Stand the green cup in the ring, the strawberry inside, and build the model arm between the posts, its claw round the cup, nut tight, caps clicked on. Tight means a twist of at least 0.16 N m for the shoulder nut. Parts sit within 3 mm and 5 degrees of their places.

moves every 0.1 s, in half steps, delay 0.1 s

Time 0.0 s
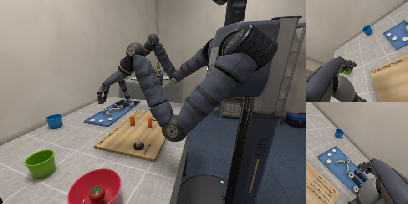C518 R471530507500600500401500515096t515488623i521606624m504606625r487607622l472604602e538544529 L456548404500600500599500486096t515512623i521394624m504394625r487393622l472396602e515563368

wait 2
Li501500500r500511501l500502501
Li502500500m501500500r500542494l502524507
Li502500500m502500500r502563467l506554496
Lr503550448l507561468
Lr502523457l505538455
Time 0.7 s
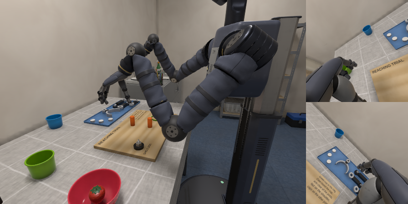C518 R471530507500600500401500515096t515488623i521606624m504606625r487607622l472604602e538544529 L456548404500600500599500486096t515512623i523395624m505394625r488438613l474424609e515563368

Ll501511465
Ll500500486
Lr500500498l501500497
Lr500500498l501500498
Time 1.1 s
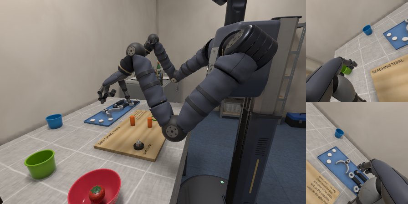C518 R471530507500600500401500515096t515488623i521606624m504606625r487607622l472604602e538544529 L456548404500600500599500486096t515512623i523394624m506394625r490461570l478462563e515563368

Ri501500500r500489501l500498501 Lr500500498
Ri502500500m501500500r500458494l502476507 Lr500500498
Ri502500500m502500500r502437467l506446496 Ll500500499
Rr503450448l507439468 Lr500500499
Rl505462455 Lr500499499l500499499
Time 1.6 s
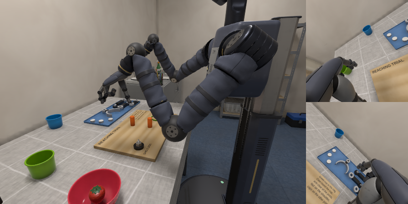C518 R471530507500600500401500515096t515488623i523605624m505606625r488562613l474576609e538544529 L456548404500600500599500486096t515512623i523394624m506394625r490461568l479462561e515563368

Rl501489465
Rl500500486 Lr500499499
Rr500500495l501500495
Rl501501496 L496504491e500500484
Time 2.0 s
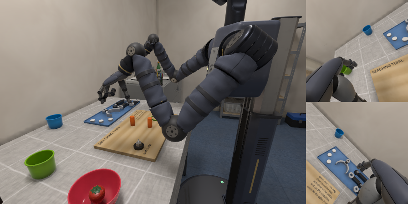C518 R471530507500600500401500515096t515488623i523606624m506606625r490540571l478538563e538544529 L456548404500600500599500486096t515512623i523394624m506394625r490460567l479461560e515563368

Rl500501497 L487512477e498498461
L475522454500502500500e498496428
L466532431e507496413
L459538417500502500500e517500424
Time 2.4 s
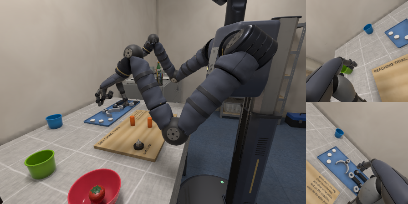C518 R471530507500600500401500515096t515488623i523606624m506606625r490540566l479539560e538544529 L453550399500600500599500485096t515512623i523394624m506394625r490460566l479461560e515563360

L455540414502504500500
L455540414
L455540414500502500500
L453540414
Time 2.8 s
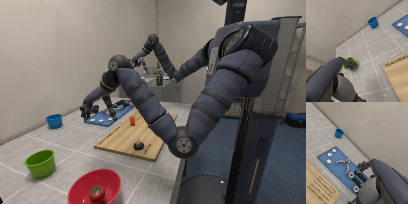C518 R471530507500600500401500515096t515488623i523606624m506606625r490540566l479539559e538544529 L444559381500600500599500483096t515512623i523394624m506394625r490460566l479461560e519563345

L454542412500504502500
L456540412500504502500
L455540414
L455540414500502500500
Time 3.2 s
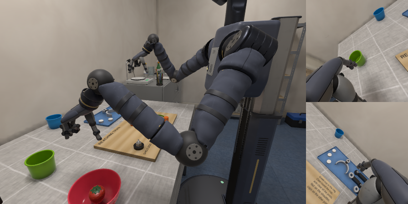C518 R471530507500600500401500515096t515488623i523606624m506606625r490540566l479539559e538544529 L434568362500600500598500480096t515512623i523394624m506394625r490460566l479461560e521561336

L455540414
L455540416500502502500
L457538419500504502500
L464532431
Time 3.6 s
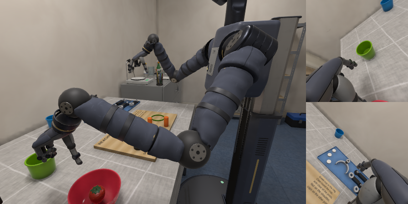C518 R471530507500600500401500515096t515488623i523606624m506606625r490540566l479539559e538544529 L424577344501600500598499479096t515512623i523394624m506394625r490460566l479461560e520557331

L474522451
L487512475
L496502491
hold
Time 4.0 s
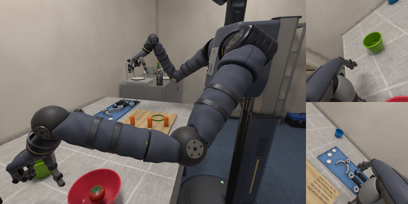C518 R471530507500600500401500515096t515488623i523606624m506606625r490540566l479539559e538544529 L418582332500600501597500477096t515512623i523394624m506394625r490460566l479461560e517553329

hold
hold
B505500494
B516500479
R497502503 L495502503 B529499461
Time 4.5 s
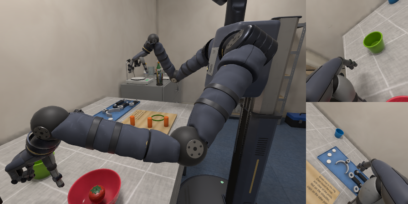C518 R471530507500600500401500515096t515488623i523606624m506606625r490540566l479539559e538544530 L417582333500600500597500477096t515512623i523394624m506394625r490460566l479461560e516553329

R492506507 L490504508 B537498449
L492504508498502500500 B538498449
B531499460
B518500478
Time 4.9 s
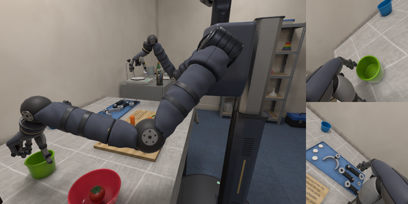C518 R469531527501600500404501528096t515488623i523606624m506606625r490540566l479539559e539544539 L392583362500600500593500463096t515512623i523394624m506394625r490460566l479461560e490553343

L508494492
L508494490
R503496495
hold
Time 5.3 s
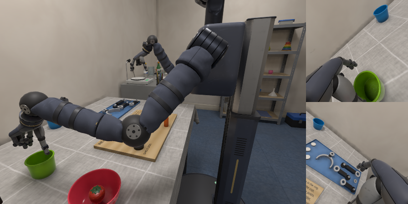C518 R470530532500600500405500532096t515488623i523606624m506606625r490540566l479539559e540544542 L386582369500600500592500460096t515512623i523394624m506394625r490460566l479461560e483553348

hold
L500502502
hold
hold
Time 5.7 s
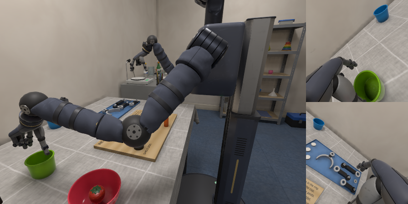C518 R470530532500600500405500532096t515488623i523606624m506606625r490540566l479539559e539544542 L386582369500600500592500460096t515512623i523394624m506394625r490460566l479461560e483553348

hold
L500502500
L500512500
L500526500500498500500
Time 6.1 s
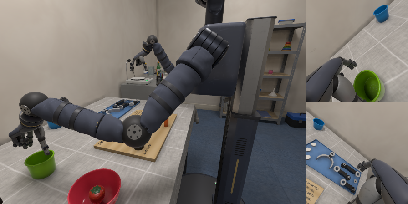C518 R470530532500600500405500532096t515488623i523606624m506606625r490540566l479539559e539544542 L386582369500600500592500460096t515512623i523394624m506394625r490460566l479461560e483554348

L500540500
L500546498
L500538500
L502526500
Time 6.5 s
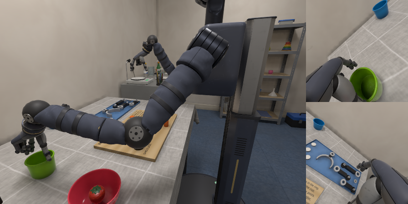C518 R470530532500600500405500532096t515488623i523606624m506606625r490540566l479539559e539544542 L386590369500600500592500461096t515512623i523394624m506394625r490460566l479461560e485555349

L502512500
hold
hold
Lt500495501i500508501m500505500
hold
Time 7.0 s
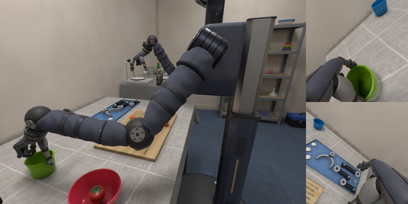C518 R470530532500600500405500532096t515488623i523606624m506606625r490540566l479539559e539544542 L386593369500600500592500461096t515512623i523394624m506394625r490460566l479461560e486556349

Lt500495501i501507501m500505500
Lt500498501i500499500m500505500
Lm500505500
Lm500505500
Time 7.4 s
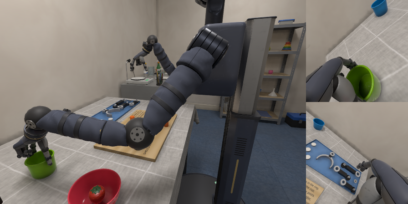C518 R470530532500600500405500532096t515488623i523606624m506606625r490540566l479539559e539544542 L386593369500600500592500461094t515509624i524400625m506400625r490460566l479461560e486556349

Lt500499500m500505500
Lt500498501i500503501m500501500
Lt500492502i500505501m500502500r500500499l500500499
Lt500485503i500507501m500504500r500500497l500500497
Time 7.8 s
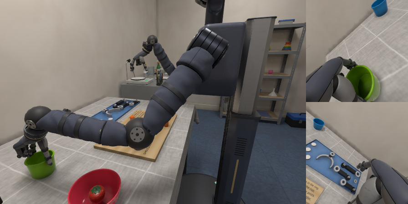C518 R470530532500600500405500532096t515488623i523606624m506606625r490540566l479539559e539544542 L386593369500600500592500461093t515509624i523399625m506404625r490460566l479461560e486556349

Lt500482503i500508501m500507500l501500497
Lt500485503r500500497
Li499509502m500508500r500500497l501499497
hold
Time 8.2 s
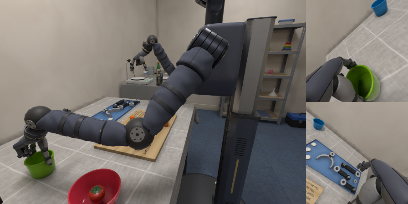C518 R470530532500600500405500532096t515488623i523606624m506606625r490540566l479539559e539544542 L386593369500600500592500461089t515506625i524400625m506404625r490460563l479461557e486556349

Lr500500497l500500498
L500490500r500500497l500500498
L500472500
L513456513500504500500r500499497l500499498
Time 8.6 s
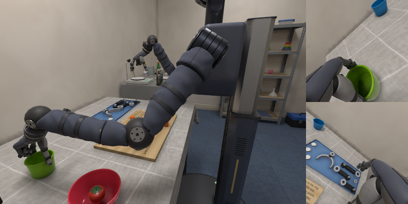C518 R470530532500600500405500532096t515488623i523606624m506606625r490540566l479539559e539544542 L386593369500600500592500461090t515507625i524400625m506404625r490460560l479460554e485556349

L537450537500510500500
L559456556500514498500
L573468569500518498500r500499499l500499499
L579478577500520500500
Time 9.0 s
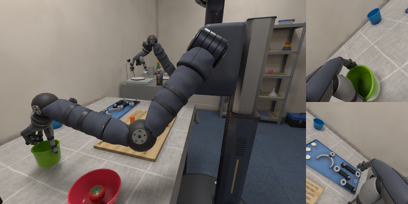C518 R470530531500600500405500532096t515488623i523606624m506606625r490540566l479539559e539544542 L393583376500600500589500455090t515507625i524400625m506404625r490459557l478459552e488558347

L581482577500522500500
L579482577500522498500r499499499l500500499
L579480577500520498500
L579480579500520498500
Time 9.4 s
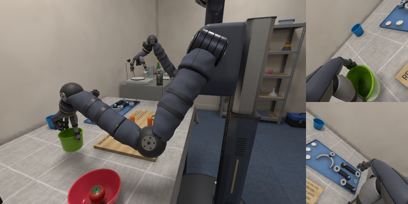C518 R470530532500600500405500532096t515488623i523606624m506606625r490540566l479539559e539544542 L410578392499600500581500442090t515507625i524400625m506404625r490458557l478458551e495563347

L579480579500522498500e516518522
L579482577500522498500
L579480577502520498500
L579480577500520498500
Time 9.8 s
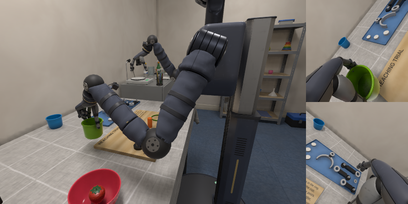C518 R470530532500600500405500532096t515488623i523606624m506606625r490540566l479539559e539544542 L427574409499600499572500430090t515507625i524400625m506404625r489458556l478458551e498566351

L579480577500520498500
L578480575500520500500
L577480576500522498500
L579480577500522498500
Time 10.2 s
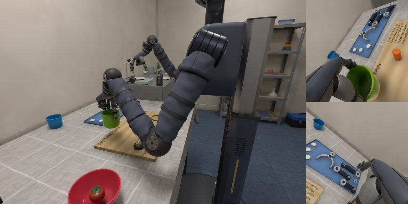C518 R470530532500600500405500532096t515488623i523606624m506606625r490540566l479539559e539544542 L445570425499600499560500420090t515507625i524400625m506404625r489458556l478458551e499569357

L579478577500520500500e498510555
L578480575500520500500
L577478576502520498500e485498548
L577478576502520498500e473486537
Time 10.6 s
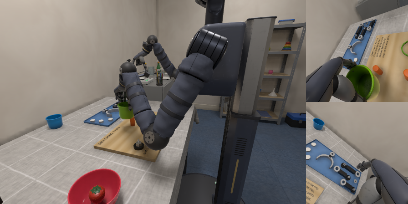C518 R470530532500600500405500532096t515488623i523606624m506606625r490540566l479539559e539544542 L462566442499600499547500412090t515507625i524400625m506404625r489458556l478458551e498570368

L578480575500522500500e460474532
L578480575500520500500e448464532
L579480577500520498500e440456538
L579482577500520498500e443450547
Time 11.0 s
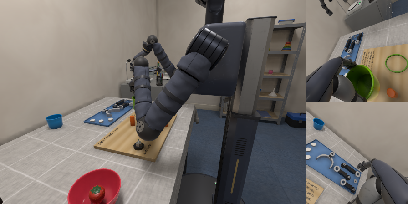C518 R470530531500600500405500532096t515488623i523606624m506606625r490540566l479539559e539544542 L479561458499600500533500406090t515507625i524400625m506404625r489458556l478458551e490565376

L579486577502520498500e448446552
L576504572502520498500e460452551
L569530567500518498500e490480547
L552558550500514498500e517512524
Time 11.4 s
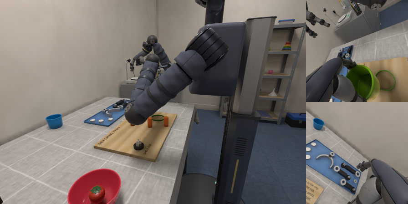C518 R470530532500600500405500532096t515488623i523606624m506606625r490540566l479539559e539544542 L496559475499600500518500402090t515507625i524400625m506404625r489458556l478458551e479554387

L527584526
L507588508502502498500
L500568500
L498540500
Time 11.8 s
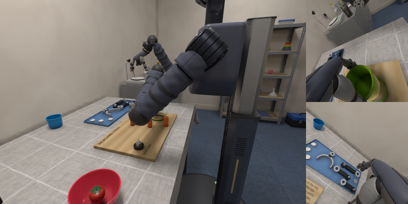C518 R470530532500600500405500532096t515488623i523606624m506606625r490540566l479539559e539544542 L503575482500600499512499401090t515507625i524400625m506404625r489458556l478458551e484559388

hold
L500504500
hold
hold
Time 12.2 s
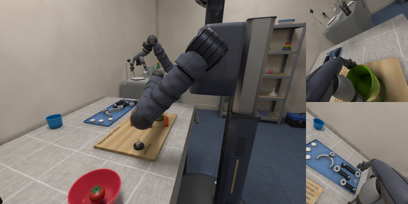C518 R470530532500600500405500532096t515488623i523606624m506606625r490540566l479539559e539544542 L503580482500600500512500401090t515507625i524400625m506404625r489458556l478458551e485561386

L498512500
L498524500
L498532500
L498534500500500498500
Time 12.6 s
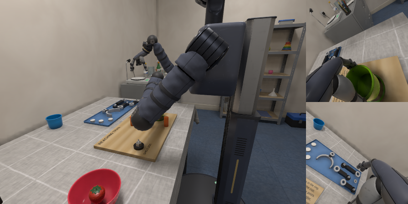C518 R470530532500600500405500532096t515488623i523606624m506606625r490540566l479539559e539544542 L503583482500600500512500401090t515507625i524400625m506404625r489458556l478458551e486561385

L500528498
L500518498
L500508500
hold
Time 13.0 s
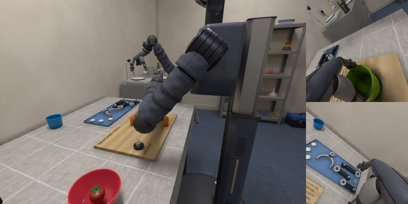C518 R470530532500600500405500532096t515488623i523606624m506606625r490540566l479539559e539544542 L503589482501600500512500401090t515507625i524400625m506404625r489458556l478458551e488563383

hold
Lt501493502i499504501m501504500
Lt500501500i500501500m500501500
Lt500501500i500499500m500498500
Lt500501499i500498500m500497500
Lt500501500i500497500m500496500
Lt500502499i500496499m500491500r500501502l500501501
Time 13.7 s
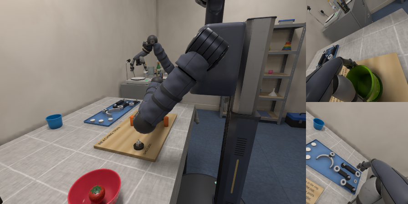C518 R470530532500600500405500532096t515488623i523606624m506606625r490540566l479539559e539544542 L503589482501600500512500401094t515510624i524398625m506402625r489458556l478458551e488563382

Li500496499r501503503l501503503
Lr500501506l501502505
Lt500501500i500499500r500501504
Li500501500r500500503
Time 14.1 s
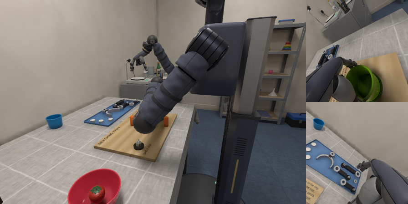C518 R470530532500600500405500532096t515488623i523606624m506606625r490540566l479539559e539544542 L503589482501600500512500401096t515511623i524393624m506394625r490460559l478461554e488563382

Lr500500502l500499503
Lr500500502
Lr500500502l500500502
Lr500500502l500500501
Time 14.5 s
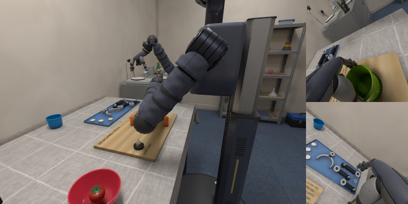C518 R470530532500600500405500532096t515488623i523606624m506606625r490540566l479539559e539544542 L503589482501600500512500401096t515512623i524394624m506394625r490460563l478460558e488563382

L500498500r500500502
L500496500l501500501
L500484500
L500466500
L500454500l500501501
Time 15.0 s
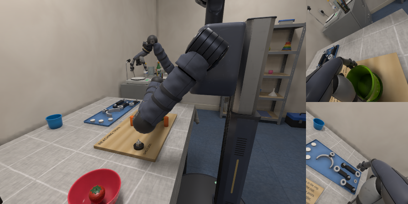C518 R470530532500600500405500532096t515488623i523606624m506606625r490540566l479539559e539544542 L503588482501600500512500401096t515512623i524394624m506393625r490460566l479460559e487563383

L500454500
L494458482498504500500
L482466451500510500500
L475478421500516500500
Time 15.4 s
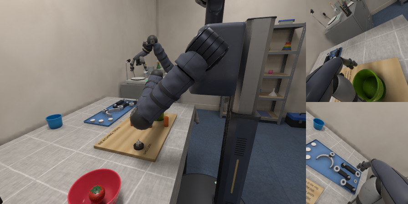C518 R470530532500600500405500532096t515488623i523606624m506606625r490540566l479539559e540544542 L502578480501600500511499401096t515512623i524394624m506393625r490460566l479461560e484560385

L468494403500520500500
L465504398500522500500
L466508396500522500500
L465508398498520500500
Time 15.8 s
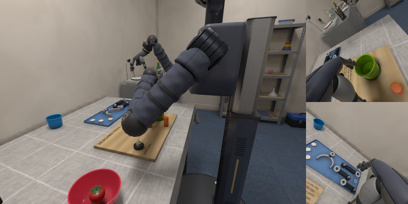C518 R470530531500600500405500532096t515488623i523606624m506606625r490540566l479539559e539544542 L496576461500600500497500400096t515512623i524394624m506393625r490460566l478461560e480556364

L465510398498520500500
L466510396500522500500
L464508396500522500500
L463508398498520500500
